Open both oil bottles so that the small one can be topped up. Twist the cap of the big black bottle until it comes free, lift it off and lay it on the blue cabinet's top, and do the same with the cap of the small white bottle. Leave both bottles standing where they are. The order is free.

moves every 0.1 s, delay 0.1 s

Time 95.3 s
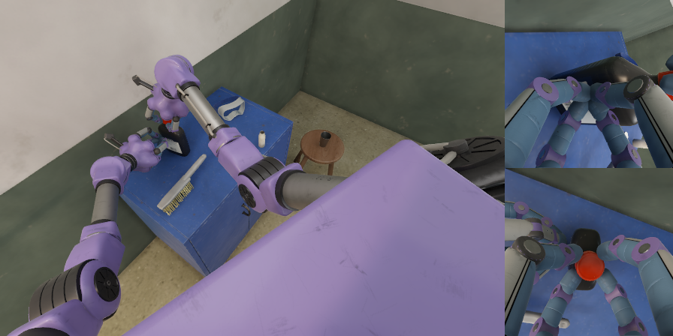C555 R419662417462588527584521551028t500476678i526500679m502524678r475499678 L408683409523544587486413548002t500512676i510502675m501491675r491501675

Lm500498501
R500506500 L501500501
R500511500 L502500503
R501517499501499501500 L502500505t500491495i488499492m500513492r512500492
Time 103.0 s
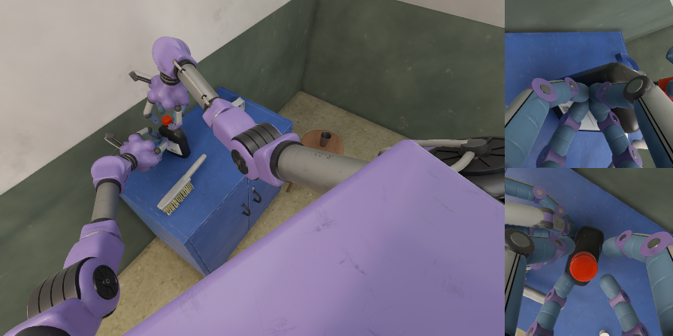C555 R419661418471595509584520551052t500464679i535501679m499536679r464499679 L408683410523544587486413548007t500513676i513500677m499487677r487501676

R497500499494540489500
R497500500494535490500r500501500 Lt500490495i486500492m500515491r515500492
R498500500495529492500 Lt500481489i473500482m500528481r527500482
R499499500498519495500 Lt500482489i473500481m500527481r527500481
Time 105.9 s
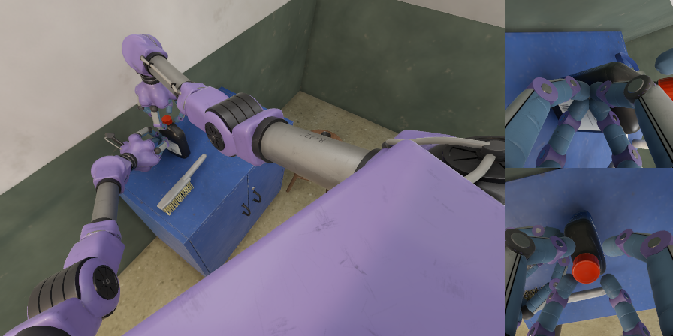C555 R419661418493599510600507494052t500464679i535500679m500536679r464500679 L408683410523544587486413548006t500514677i513501677m501489677r488501677

Lt500496498i493500496m501506496r506500496
Lt500487492i481500487m501519487r519499487
Lt500484490i477500484m501523484r522499484
Lt500492495i487500492m501513492r512499493
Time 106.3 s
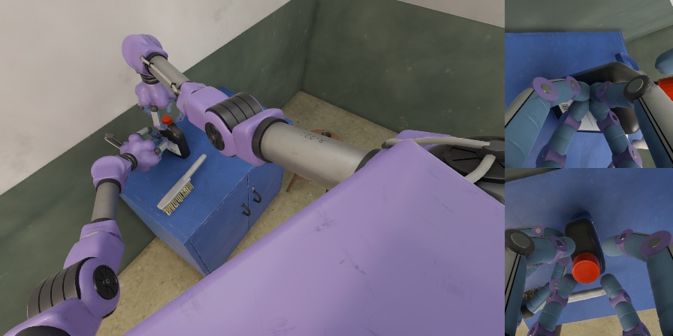C555 R419661418493599510600507494052t500464679i535500679m500536679r464500679 L408683410523544587486413548001t500512675i510502675m501491675r491501675

Lt500499499i496500498m500503498r503500499
Lt500503501i502501501m500498501r497500502
Lm500498501
hold
hold
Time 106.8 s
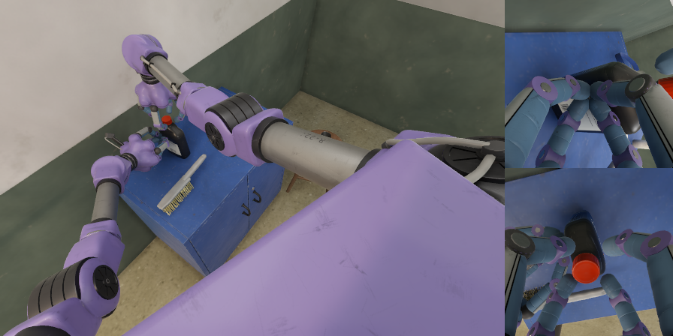C555 R419661418493599510600507494052t500464679i535500679m500536679r464500679 L408683410523544587486413548007t500515676i513502677m501488677r488501677

Lr501500500
Lt500499500i499501500m499502500r502500500
Lt500491495i487501492m499515492r514500492
Lt500483489i475501482m499527482r526500482
Lt500481487i473501480m499528479r528499479
Lt500488492i482500488m499518487r518499487
Lt500495497i491500495m500509494r509500494
R500500498 Lt500501501i500499501m500500499r501500500
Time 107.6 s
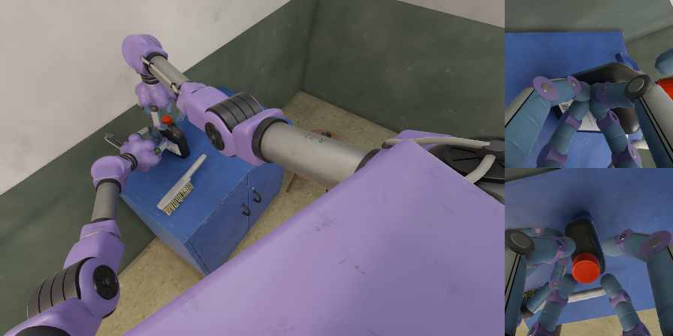C555 R419661418493599510600507494052t500464679i535500679m500536679r464500679 L408683410523544587486413548002t500513675i511503675m501491676r491501676

R501500496500498500500 L500500501t500502501i503499502m500498501r498500501
R501500496 Li502499501
R500500498
Lm501501500r501501500
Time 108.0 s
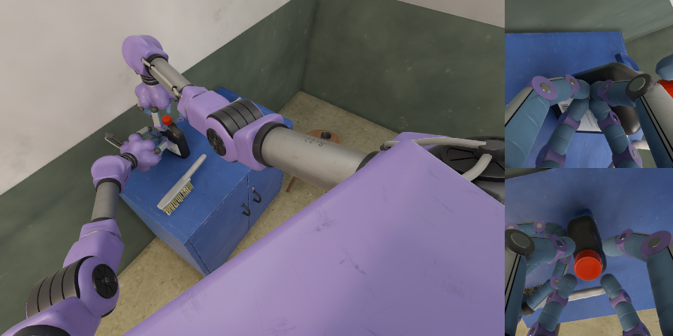C555 R419661416493599510600508496052t500464679i535500679m500536679r464500679 L408683410523544587486413548007t500515676i514502677m501489677r488501677

Lt500491494i486499491m501514491r514501491
Lt500482488i474499481m501526480r526501481
Li476499482m500525482r524501482
Rt500505500i495500500m500495500r505500500 Lt500491494i486499490m500515490r514501490
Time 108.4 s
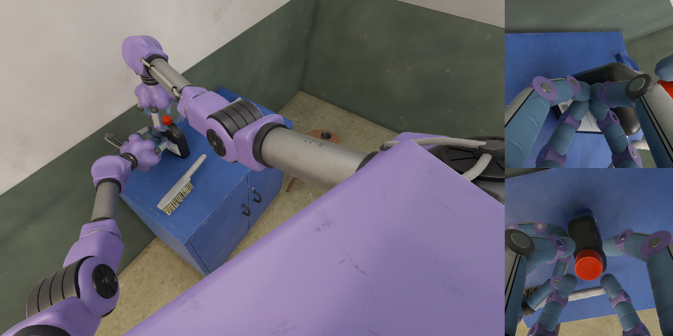C555 R419661416493599510600508495052t500464679i535500679m500536679r464500679 L408683410523544587486413548001t500512675i510503675m502492675r491501675

Lt500497499i495499497m500506497r505500497
Rt500505500m500495500r505500500 Lt500504502i503500502m499497502r497500502
Rt500505500i495500500m500495500r505500500 Lr497500502
Rt500505500i495500500m500495500r505500500
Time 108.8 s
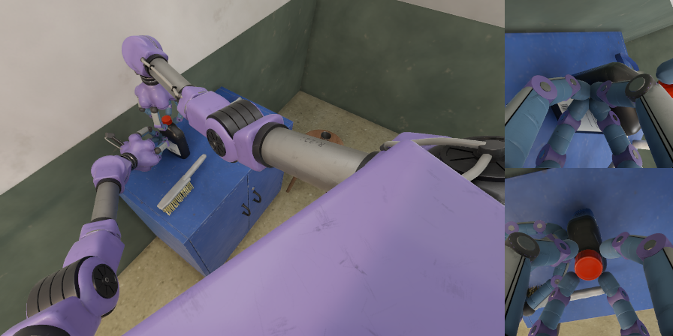C555 R419661416493599510600507495042t500470679i531500679m500531679r469500679 L408683410523544587486413548006t500515676i513503676m502489676r489501676

Rt500505500i495500500m500495500r505500500 Lt500497498i495500497m499505497r505500497
Rt500505500i495500500m500494500r505500500 Lt500487492i481499487m500518487r518499487
Rt500501500i495500500m500494500r505500500 Lt500479486i470499478m499529477r529499477
Ri495500500m500499500r500500499 Lt500485491i478499485m500521484r521499485
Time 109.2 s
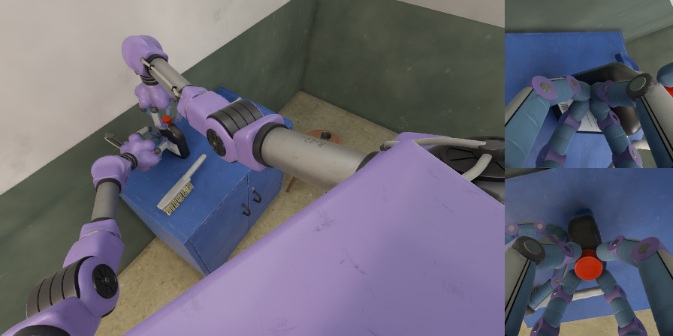C555 R419661416493599510600508495032t500474680i525500679m500526680r474500680 L408683410523544587486413548001t500512674i510502674m501491674r491501674

Rt500504498i497500498m500495497r505500497 Lt500492496i487499493m500512492r512500493
Rt500510496i491500495m500489494r511500494 Lt500499500i496499499m500503499r503501499
Rt500511495i488500493m500486493r515500493 Lt500503502i503499502m500496502r496501502
Rr514500494 Lt500503501
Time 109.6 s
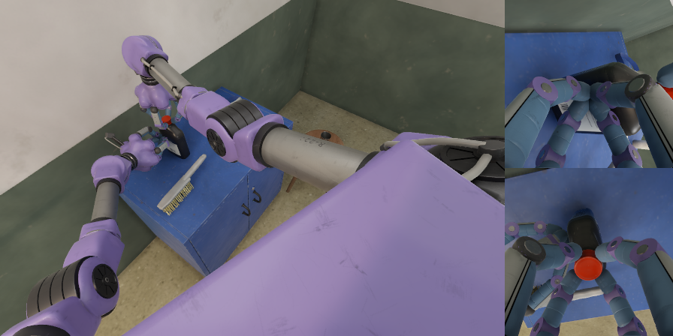C555 R419661416493599510600507495030t500475679i524500679m500525679r475500678 L408683410523544587486413548005t500514676i512502676m501489676r489501676

R500502500
R500505500500498500500 Lt500496498i495499497m500505497r506500497
R500505500501488499500t500510495i487499494m499485493 Lt500485493i480499488m500520488r520500488
R501505499501478497500t500511495i486499493m499484492r515500493 Lt500478487i470499478m500530478r530500478
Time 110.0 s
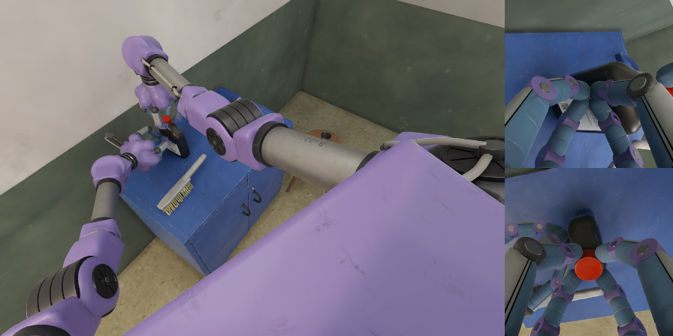C555 R419662417493599510600507502029t500476679i524501678m500525679r475499678 L408683410523544587486413548004t500513675i511501675m501490675r490501675

R501504499502473497500t500513494i484499492m500482491r517501492 Lt500485491i478499485m500522485r522500485
R501504499502472497500i483498491r518502491 Lt500492495i487500492m500513492r513500492
R500504499502471497500i483497491 Lt500499499i496500498m499504498r504500498
R500504499502471497500i483496491m502481490 Lt500503501i503500502m499497501r497500502
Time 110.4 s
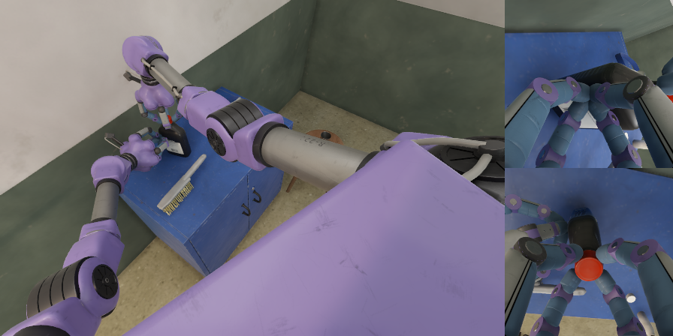C555 R419662417493599510591502541029t500477679i523503678m498525679r475499678 L408684410523544587486413548003t500512675i510501676m501489676r490500675

R500504498502471497500 Lt500503501
R500504498501471497500 Lt500495496i490500493m499511492r510500493
R499504498501470497500i484494491m503481490r518504491 Lt500486491i477500483m499525483r523500483
R499504498501472497500 Lt500483488i472501478m499529478r528500478
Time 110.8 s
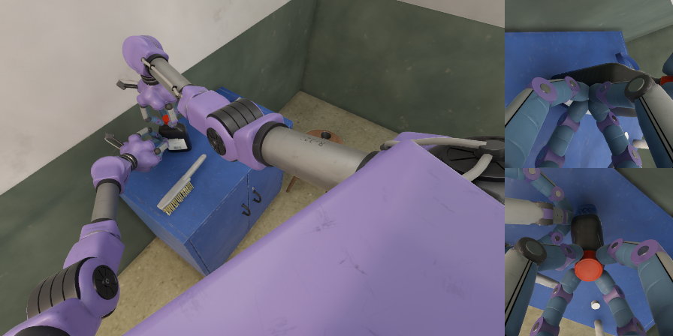C555 R419662417493599510567497574029t500477679i523502677m498525679r475499679 L408684410523544587486413548002t500510673i510500675m501489675r490500675

R500504497501482498500 Lt500487491i477500482m499525482r524500482
Ri486494493m504481490r519504490 Lt500493495i485500490m500516489r515500490
R500503498 Lt500499499i493500496m500508495r507500496
Lt500505502i502500501m500499500r498499501
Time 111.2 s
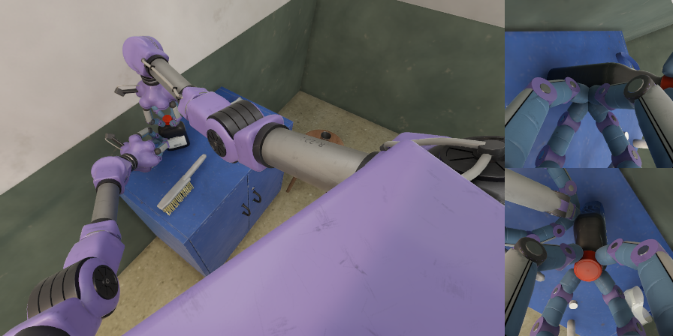C555 R419662417493599511555495584029t500477679i522502677m498525679r474499679 L408684409523544587486413548001t500510673i510500674m501489675r490499675

Ri486493494r520505490 Lt500507503i504499502m500497501r496499502
Lt500502501i498499499m501503498r502499499
Lt500493495i484500489m500517488r516499489
Lt500485490i472500479m500529478r527499479
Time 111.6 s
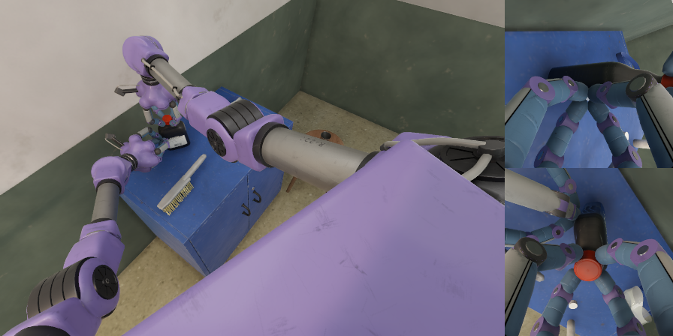C555 R419662417493599511555495583029t500476679i522501677m498524679r475499679 L408684410523544587486413548003t500510673i511500675m501488675r489499675

Lt500486490
Rt499513493i486494493r520506489 Lt500492495i481500487m500520487r518500487
Lt500498499i489501494m501512493r509500494
Lt500504502i497501499m500503499r501501500
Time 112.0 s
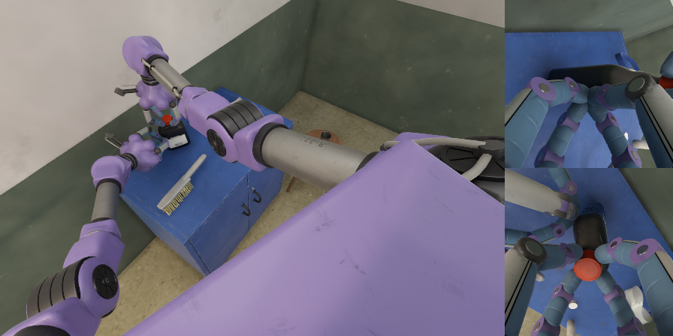C555 R419662417493599511555495583029t500476679i523501677m499524679r475500679 L408684410523544587486413548001t500509672i511500674m501489674r490499674

Lt500508504i504501503m500497502r495501503
hold
hold
Lt500499500i491501495m500511495r509501495
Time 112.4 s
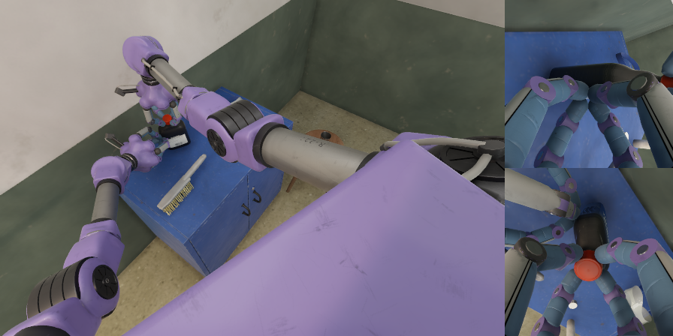C555 R419662417493599511555495583029t500476679i523501677m499525679r475500679 L408684410523544587486413548006t500512673i514500677m501486676r486499676

Lt500490494i477500484m500524485r523500485
Lt500484490i469500477m500531478r531500478
Rt499513493i487494494r520504489 L500499501t500489493i477500483m499522484r523500484
Lt500496498i485500491m499514492r514500491
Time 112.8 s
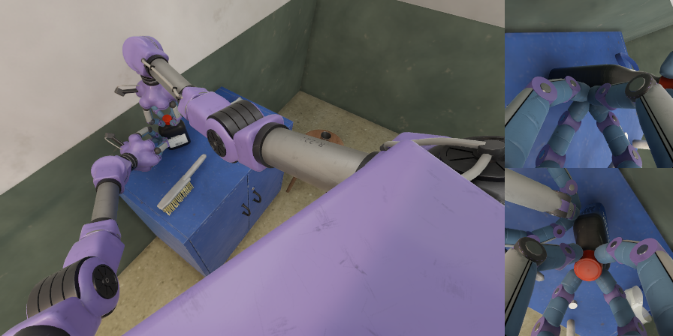C555 R419662417493599511555495583029t500476679i523500677m500524679r475501679 L408683410523544587486413548000t500509671i511501675m501491674r490500675

Lt500502501i494500497m499505497r505501497
Lt500508504i503500502m499497502r497501502
Lm499497502
Li501499501
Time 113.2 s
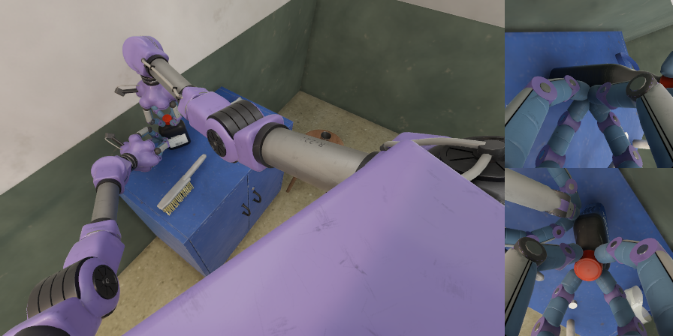C555 R419662417493599511555495583029t500476679i523500677m500524679r475500679 L408684410523544587486413548004t500512672i514501677m501488676r487500677

Lt500499500i491499494m499509495r509501494
Lt500491495i478500485m500521485r522501485
Lt500485490i471500477m500529477r529501477
Rt499513493m501482491r521503488 Lt500490494i478500484m500521484r522501484
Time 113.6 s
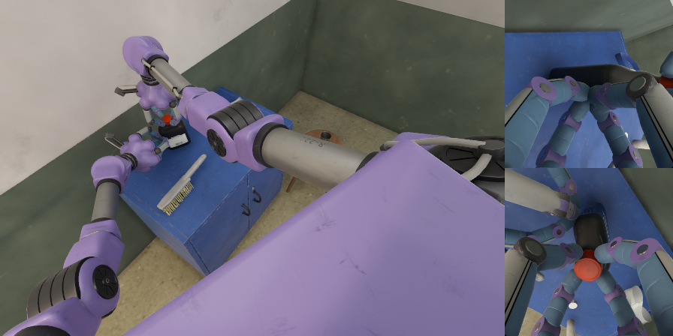C555 R419662417493599511555495583029t500476679i523500677m500524678r475501679 L408683410523544587486413548000t500509671i511501675m500491674r490501675

Lt500497498i487500491m500512491r513500491
Lt500503502i495499498m500504498r505500498
Lt500508505i503499503m501495503r496500503
Lt500508504m501496502
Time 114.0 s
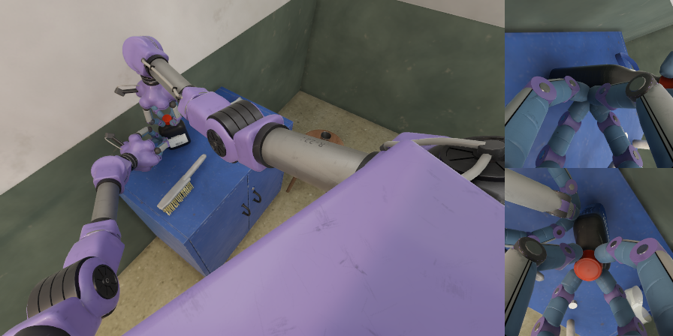C555 R419662417493599511555495583029t500476679i523500677m500524678r475500679 L408683410523544587486413548000t500510672i512501676m500490675r488500676

Li501499501
Lt500502501i494499496m501505497r505500497
Lt500492496i480500487m500519488r519500487
R499501497t499513493i488495495m501482491 L499498499t500484491i469500477m500530478r530500477
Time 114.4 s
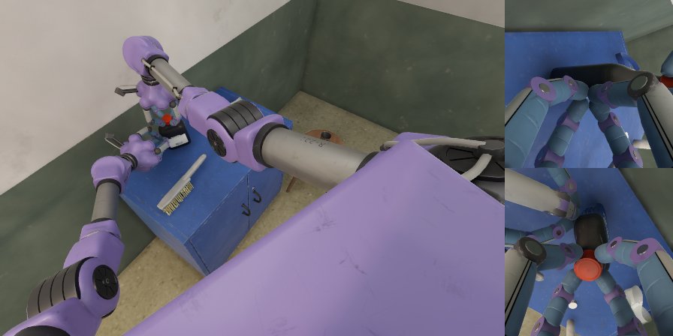C555 R419662417493599511555495583029t500476679i523500677m500524678r475500679 L408683410523544587486413548001t500510672i512500676m501490675r489500676

R500499497 L497499494500499500500t500487492i473499480m500526481r526500480
R500497498 L495501489t500494496i481499487m500517488r518500488
R500495499 L494502487t500496499i485500491m500514492r515500492
R500494500t499512494i489497495m498484492r519501489 L495501490t500487493i473500481m500525482r526500482
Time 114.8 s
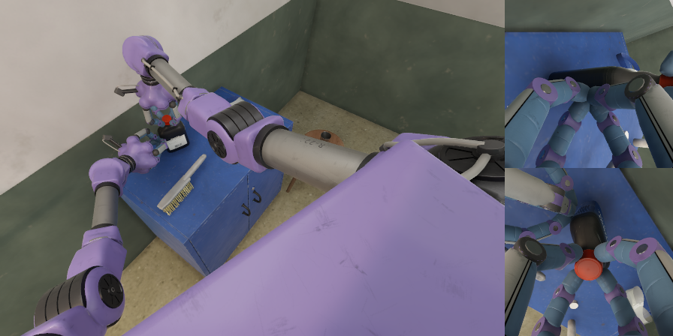C555 R419661416493599510555495584029t500476679i524499678m502525679r476502679 L406683406522544587486413548000t500509672i511501676m500491674r489500675

R500493500t499513493i486498493m497482490r520500488 L498500495t500484491i469499478m500529479r530500478
Rt499513493i485499493m496481490r519499489 Lt500483491r531500478
Rt499513493i484500492m495481490r518498490 Li468500477m500530479
R499499500t499513493
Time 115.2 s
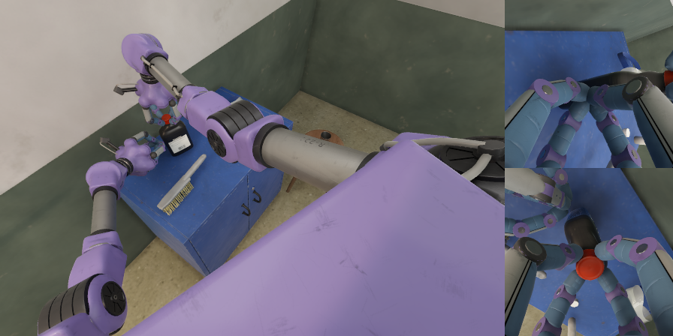C555 R419660416493599510554496584029t500476679i525499679m503525679r477502678 L405683405522544587486413547000t500507673i511500677m501491675r490499677

R499501500 Lt500485490i469500477m499529479r530500478
R500501500 Lt500491494i477499485m499521486r522500485
Lt500496498i486499491m499513492r514499492
Lt500502501i495499497m498504498r505499498
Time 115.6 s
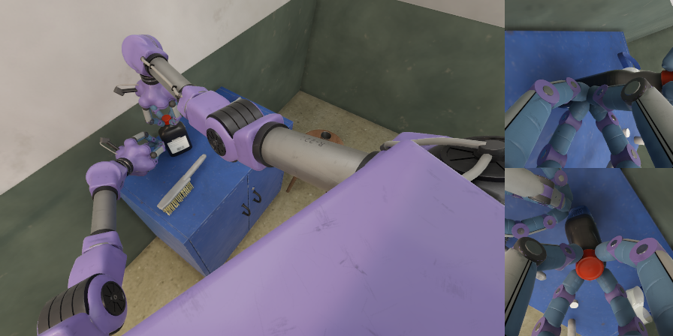C555 R419661416493599510554496584029t500477679i525499679m502525679r477502678 L405683405522544587486413547000t500508674i511500678m500491676r489499677

Lt500505502i499498499m498500500r500499499
Lr501500499
Ri484500492m495481490r518498490 Li498498499
hold
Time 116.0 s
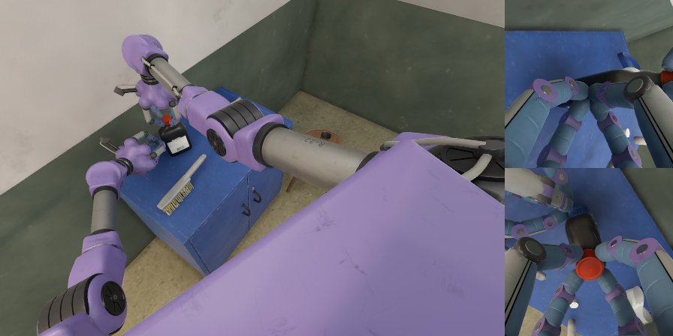C555 R419661416493599510554496584029t500477679i524500679m501525679r477501678 L405683405522544587486413547004t500512676i513499678m499489677r487500678

Lt500494497i488499493m499511493r512499493
Lt500485491i475499483m499523483r525499483
Lt500480487i468499475m499531476r532499475
Lt500487492i477499484m500522484r523499484
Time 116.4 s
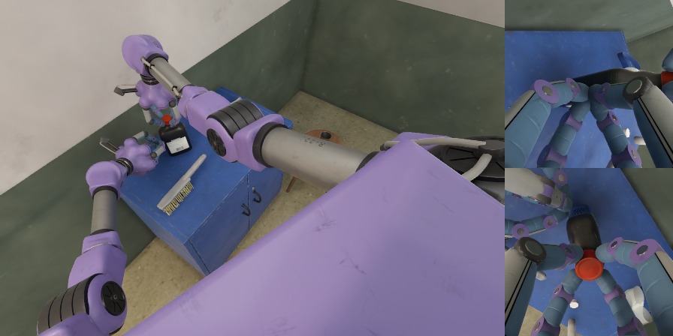C555 R419661416493599510554496584029t500477678i524501679m499525679r476500678 L405683405522544587486413547000t500509674i510499677m499491675r489500677

Lt500494496i486499491m500513491r514500491
Lt500501500i495500497m500504497r505500497
Lt500504502i501500501m500498501r499500501
Li501500500r499500500
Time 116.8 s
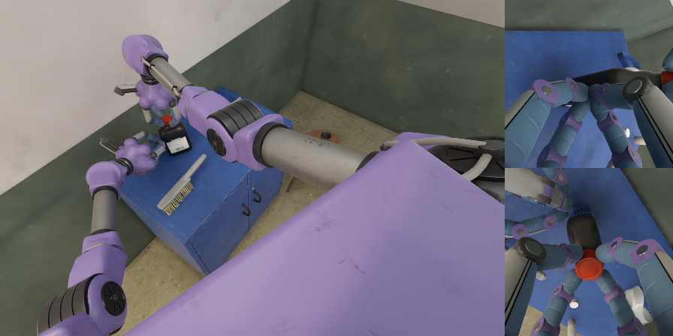C555 R419661416493599510554496584029t500477678i524501679m499525679r476500678 L405683405522544587486413547003t500511675i512499677m499489676r487500678

hold
Lr501500499
Rt500512494i484498492m498480490r519500490 Lt500491495i485500491m500514491r515500491
Lt500482489i473500481m500526481r527500481
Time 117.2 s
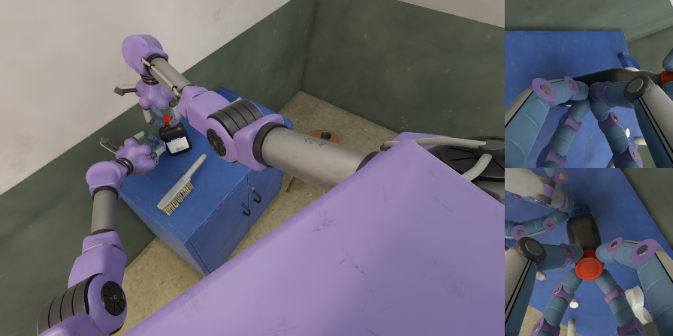C555 R419661416493599510554496584029t500477678i524501679m499525679r476500678 L405683405522544587486413547005t500513676i513499678m499488677r486500678

Lt500479486i470500476m500529477r530500476
Lt500487492i479500485m500520486r521500485
Lt500494496i488500492m500511492r512500492
Lt500500499i497501498m500503498r504501498
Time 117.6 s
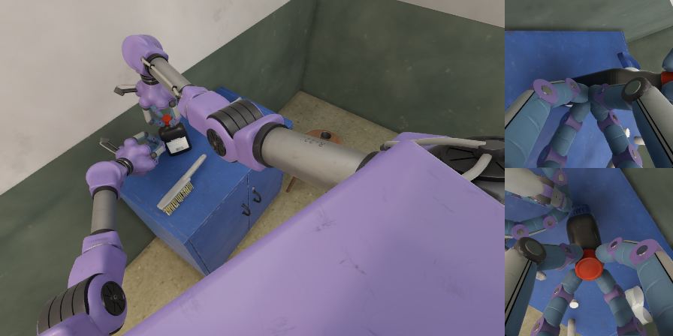C555 R419661416493599510554496584029t500477679i524501679m499525679r476500678 L405683405522544587486413547000t500509675i510499676m499491675r489501676

Lt500504501i503501501m500497501r498501501
Lt500503501i502501501r498501501
Lm500498501
Li499500500
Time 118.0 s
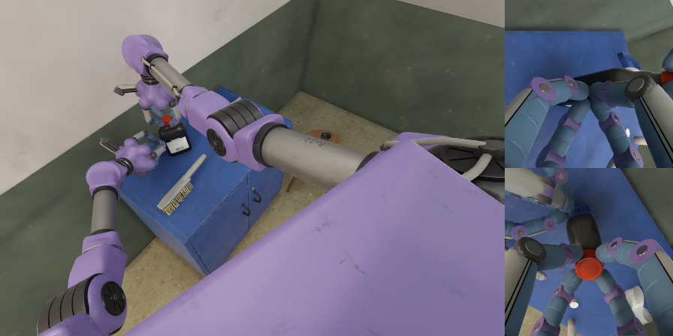C555 R419661416493599510554496584029t500477679i524501679m499525679r476500678 L405683405522544587486413547006t500513676i513500677m499488676r486502677

Ri484497491m499480489r519501490 Lt500491495i484500491m500514492r514501491
Lt500482489i471500481m500527482r527500481
Lt500482489i472500481m500527482r527500481
Lt500489494i482500489m500517490r517500489
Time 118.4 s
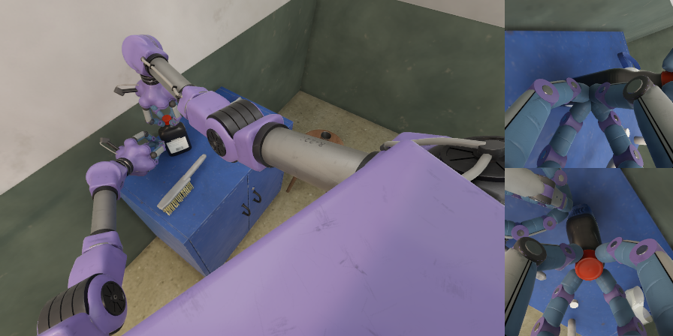C555 R419661416493599510554496584029t500476679i524501679m500525679r476500678 L405683405522544587486413547000t500510675i509500676m498492674r489502676

Lt500496498i491499495m500508496r509499496
Lt500502501i500499500m500499501r500499501
Lt500503501i501499501m500497501r499500501
Lr499500500
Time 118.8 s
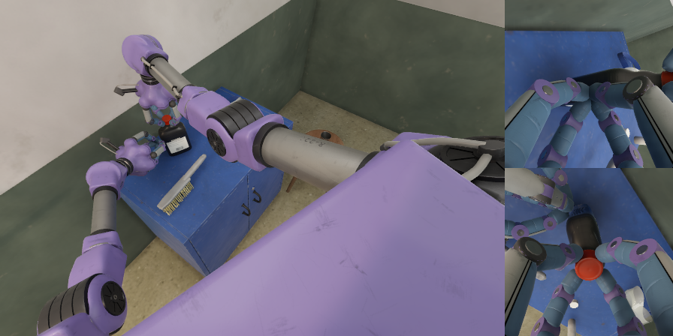C555 R419661416493599510554496584029t500476679i524500679m500525679r476500678 L405683405522544587486413547004t500513676i512500678m498489676r487502678

hold
R500497500500503500500 L500499499500500498500t500493496i489499493m500510494r510500493
R500495500500510501500 L498499497499498494500t500484490i477499483m500522485r524499484
R499493500499519502500 L496498496499497491500t500480487i471499477m500528479r530499478
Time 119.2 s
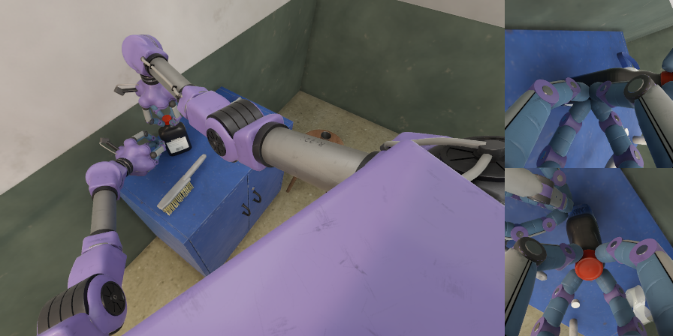C555 R419661416493599510560496580029t500476679i524500679m500525679r476500678 L405683404523544587482414548001t500511675i510500676m498491675r488502676

R499494498498528503500 L496498496499497489500t500487492i481499486m500519487r520500487
R498495497498535503500 L496499496499497489500t500494497i490500494m500510494r511499494
R498495494498537503500 L495499496499496489500t500501500i499501499m500501499r502499499
R497495493498536504500 L496499496499497491500t500503501i503501501m501497501r498499501
